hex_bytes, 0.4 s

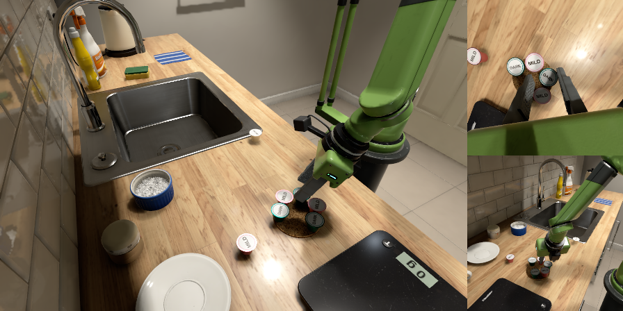R 132 408 376, -37 92 13, 33 0 94, 42. Camera 457, -1 64 77, 100 2 0

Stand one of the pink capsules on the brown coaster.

A0649481C92982D57E803
